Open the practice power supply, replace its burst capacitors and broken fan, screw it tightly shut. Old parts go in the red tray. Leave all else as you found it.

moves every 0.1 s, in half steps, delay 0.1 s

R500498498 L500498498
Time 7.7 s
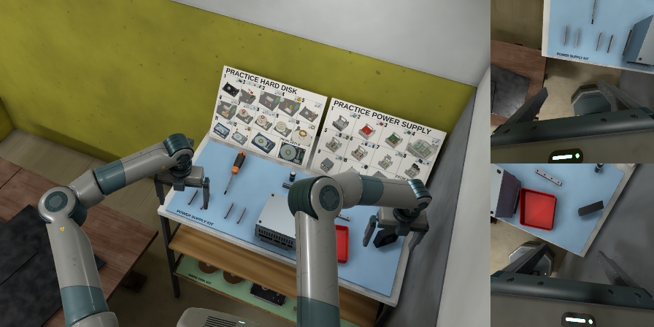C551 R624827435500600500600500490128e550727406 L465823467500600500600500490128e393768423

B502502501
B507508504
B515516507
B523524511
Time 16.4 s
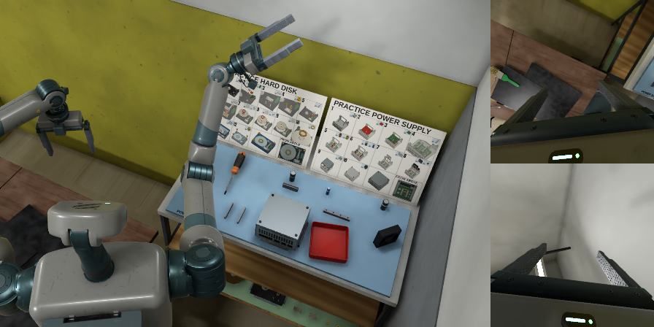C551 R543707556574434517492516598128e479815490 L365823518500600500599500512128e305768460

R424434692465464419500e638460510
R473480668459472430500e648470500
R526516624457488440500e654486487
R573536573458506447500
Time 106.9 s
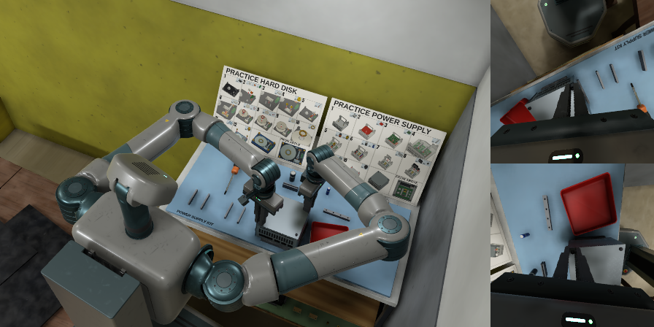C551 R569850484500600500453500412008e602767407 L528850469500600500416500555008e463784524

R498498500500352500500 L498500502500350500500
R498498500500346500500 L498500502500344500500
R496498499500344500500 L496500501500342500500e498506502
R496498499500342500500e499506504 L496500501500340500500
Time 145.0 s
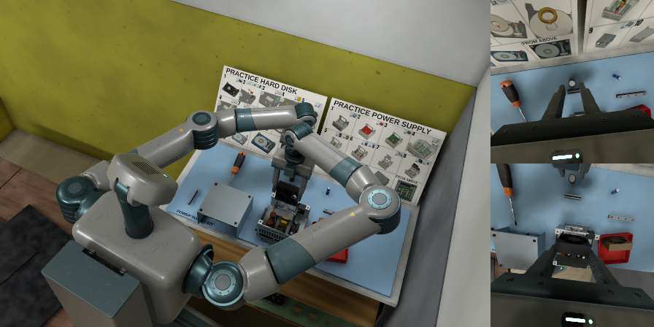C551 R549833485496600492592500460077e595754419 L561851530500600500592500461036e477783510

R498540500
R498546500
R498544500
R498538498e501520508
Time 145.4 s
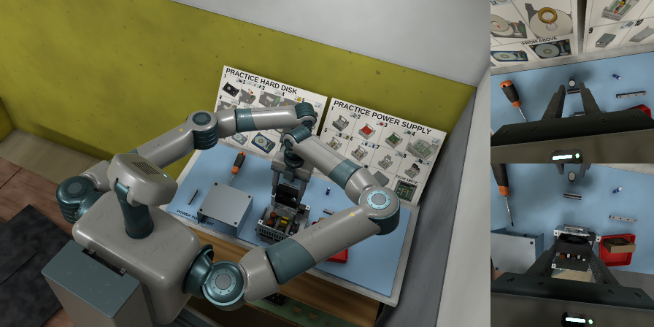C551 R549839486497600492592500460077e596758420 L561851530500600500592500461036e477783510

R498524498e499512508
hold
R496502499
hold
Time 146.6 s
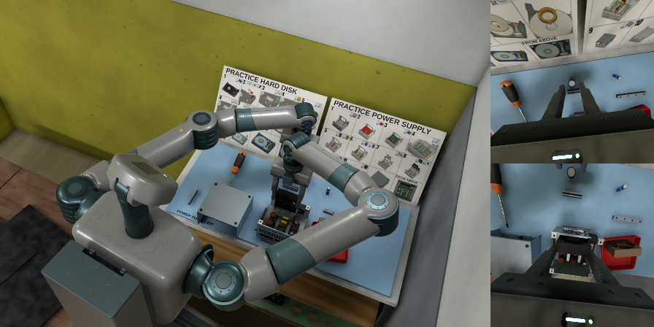C551 R549844485497600492592500460077e596760420 L561851530500600500592500461036e477783510

R498512500
R498512500
R498512500
R498512500
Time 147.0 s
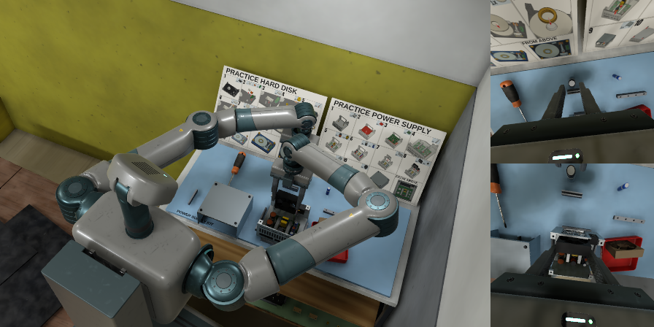C551 R550846485497600492592500460077e596761421 L561851530500600500592500461036e477783510

R498512500
R498512500
R496512499
R496512499
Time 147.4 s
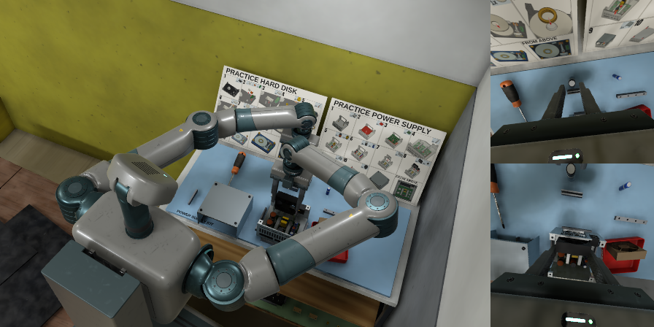C551 R550848485497600492592500461077e596762421 L561851530500600500592500461036e477783510

R496512499
R498512500
R498512498
R498512498
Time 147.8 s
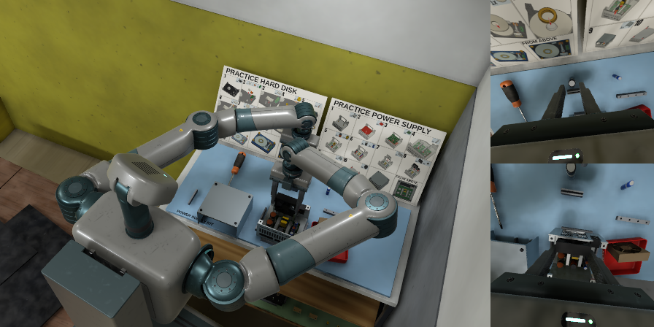C551 R550851485497600492592500460077e596764421 L561851530500600500592500461036e477783510

R498512498
R498512500
R498512500
R498512500
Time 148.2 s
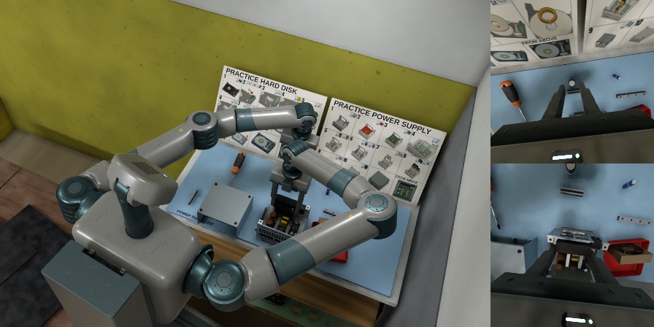C551 R550853485497600492592500461077e597765422 L561851530500600500592500461036e477783510

R498512500
R498512500
R498512500
R498510500
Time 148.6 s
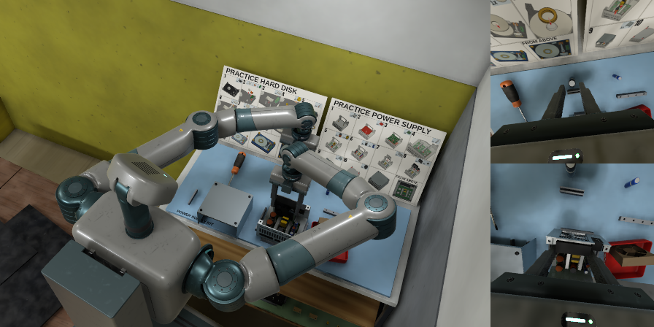C551 R550855485497600492592500461077e597766422 L561851530500600500592500461036e477783510

hold
R496502497
hold
hold
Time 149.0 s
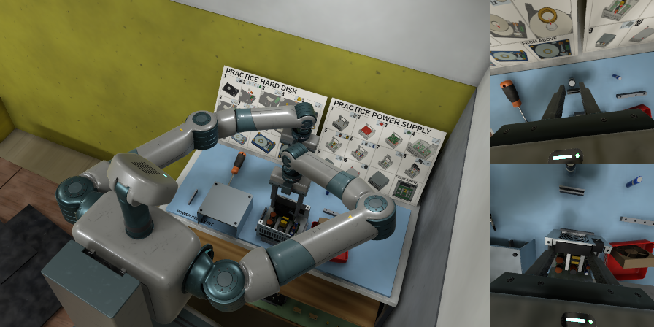C551 R550856485497600492592500461077e597767422 L561851530500600500592500461036e477783510

hold
R498500500498500500513
hold
hold
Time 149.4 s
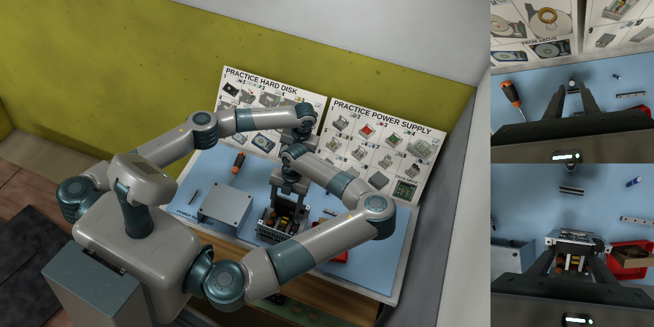C551 R550857485497600492592499460090e596767422 L561851530500600500592500461036e477783510

hold
hold
hold
R496476499e498484500
R496454497
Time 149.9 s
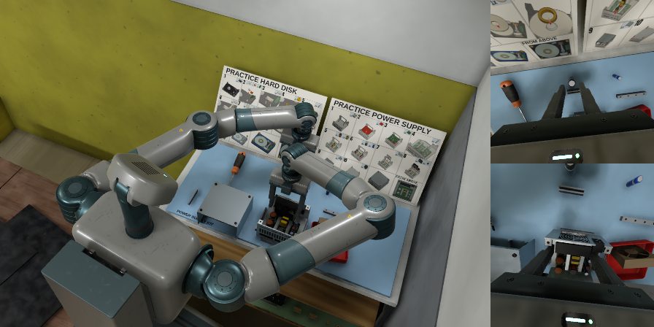C551 R550857485497600492592499460090e596767423 L561851530500600500592500461036e477783510

R493424495
R486410488502500498500
R472418475504500499500
R456440460509500497460
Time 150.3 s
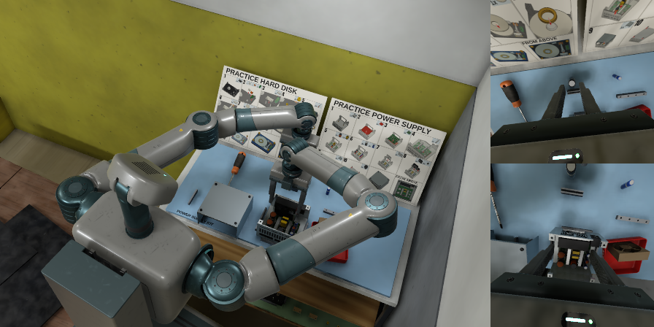C551 R549846485498600492592499460090e596760420 L561851530500600500592500461036e477783510

R446466449509500497460e501472480
R440486446511500496460
R445514451509500497481
R454540460507500497500
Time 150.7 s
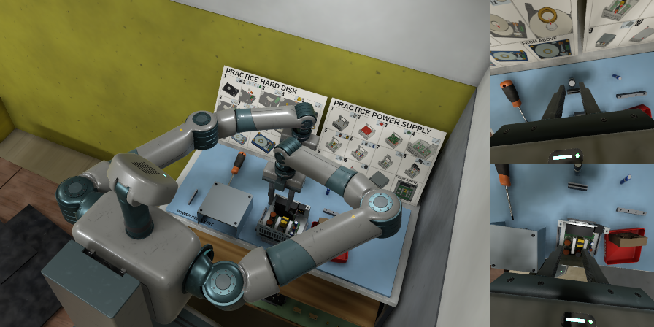C551 R541841477499600498592500460032e596756417 L561851530500600500592500461036e477783510

R470564473
R484578485
R493580495
R496574497
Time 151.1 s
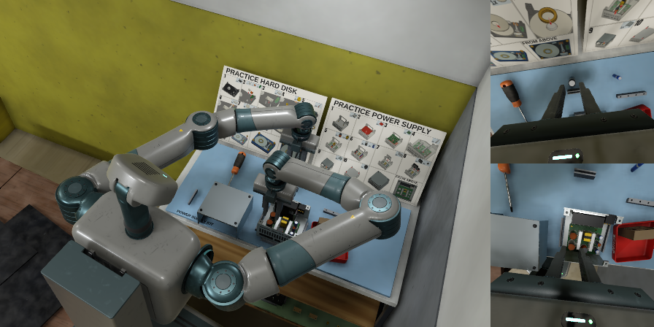C551 R537850473501600500592499460032e597762419 L561851530500600500592500461036e477783510

R496558497
R496542499
R496524499
hold
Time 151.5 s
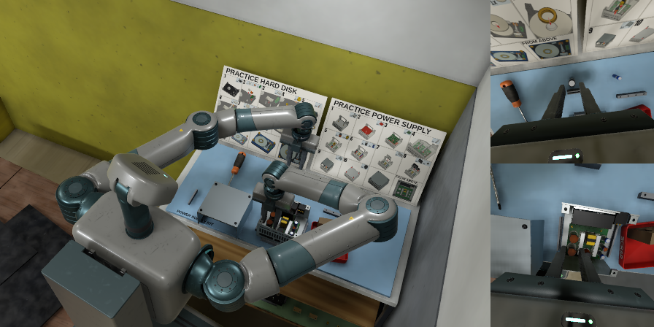C551 R536860473500600500592500460032e597767421 L561851530500600500592500461036e477783510

R498504500
hold
hold
hold
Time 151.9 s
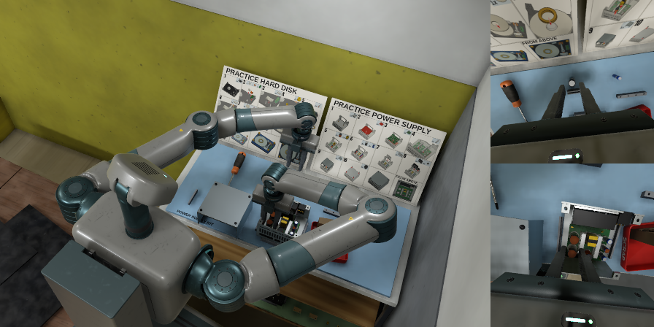C551 R536861473500600500592500460032e597768421 L561851530500600500592500461036e477783510

R498498500500500500483
hold
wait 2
L496502497
R498494498 L496518499
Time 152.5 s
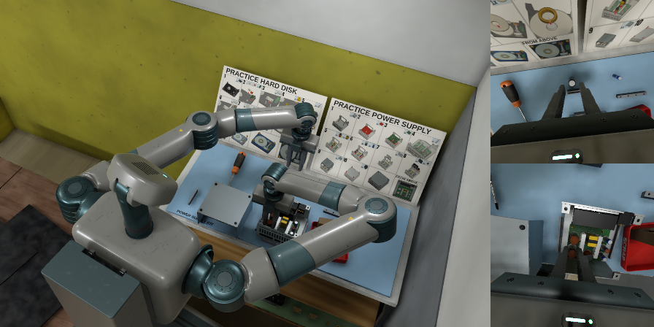C551 R536861473500600500592500460021e597768421 L561851530500600500592500461036e477783510

R498490500 L496538499
L494552499
L494554499
L494550499
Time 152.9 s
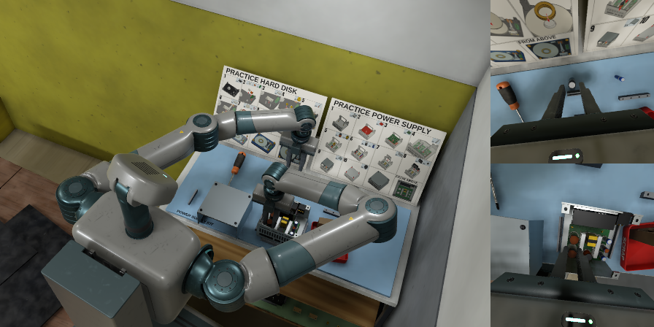C551 R536860473500600500592500460021e597768421 L561857530500600500592500461036e477787510

L496542499
L496528497
hold
hold
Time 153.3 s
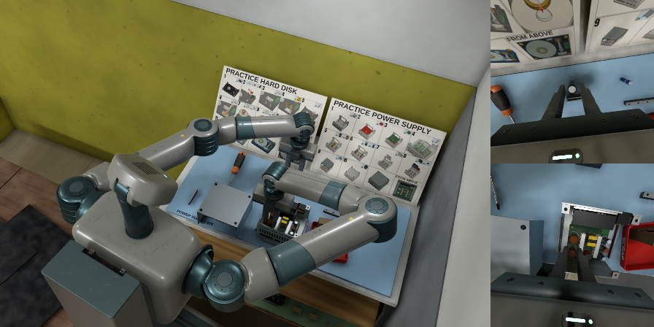C551 R536860473500600500592500460021e597767421 L561863530500600500592500461036e478791509

hold
hold
L496498499500500500479
hold
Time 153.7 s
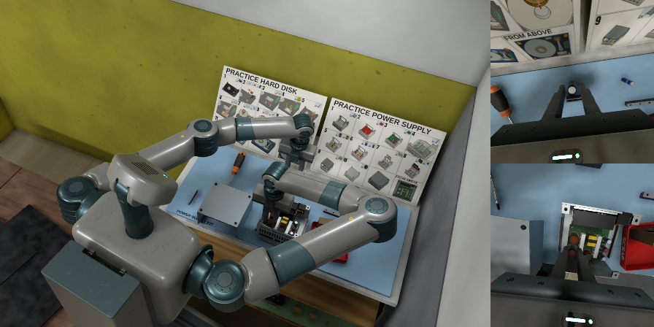C551 R536860473500600500592500460021e597767421 L561864530500600500592500461021e478791509

hold
hold
R498486498e498490500 L496484499
R498464498e499474494 L496460499
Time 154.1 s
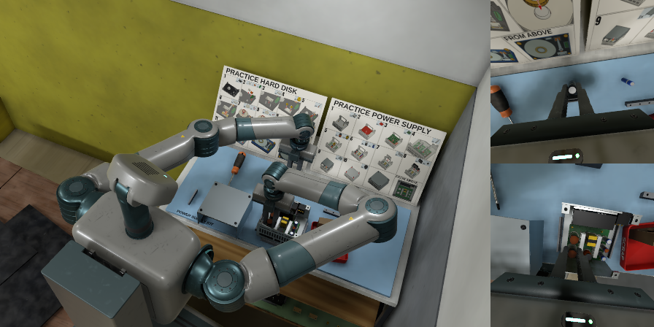C551 R536860473500600500592500460021e597767421 L561864530500600500592500461021e478791509

R498434498e498456488 L496428499
R496408497 L494400497
R498390498 L493384491e499434504
R500380498 L489376482e497428506
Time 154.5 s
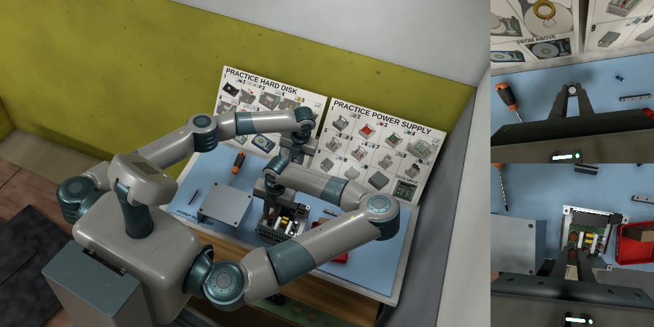C551 R537848473500600500592500460021e597759418 L561851530500600500592500461021e477784510

R522394491500496500500 L480390460
R556422481500490500500 L465418427
R592454472500484500500 L452448397
R617480464500482500500 L443474377e450494547
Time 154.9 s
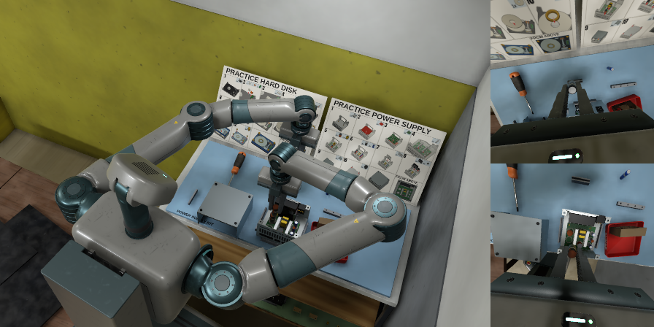C551 R543834471500600500593500464021e599754408 L557837521500600501592500461021e472775516

R630496460500480498500 L439488364e460498536
R634504459500478498500e528530391 L436496360
R630514458498480498500 L434498358
R622526463498480498500 L434498358
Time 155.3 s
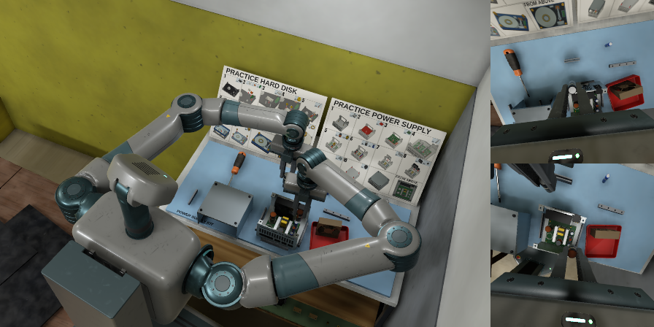C551 R564834465499600500597501475021e604758390 L548835500501600501592500461021e465774521

R602548468498484498500 L436498358
R575572478500488498500 L437500362
R543590485 L445506380
R519600493500496498500e506542501 L460520412
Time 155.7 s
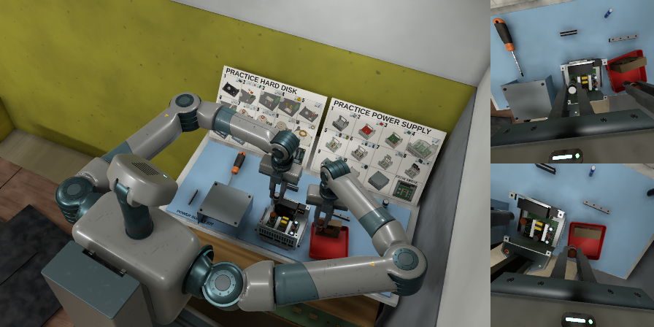C551 R578844461500600500598500482021e606765382 L539835479500600501592500461021e465775522

R507598497e504538511 L474528445
R500588500e504534513
R498570502e502528514
R496550499 L497502495
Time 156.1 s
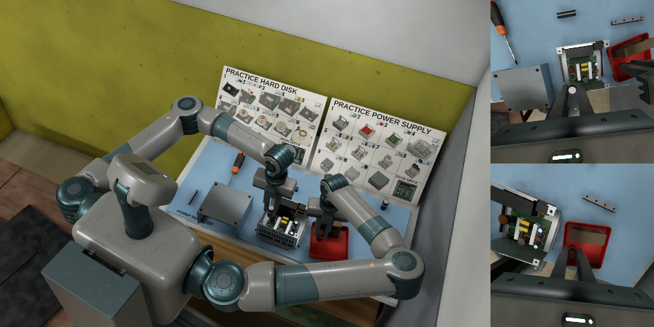C551 R579859461500600499599500483021e607771383 L536839473500600500592500461021e466778521

R496530497
R498514500
hold
R498500500
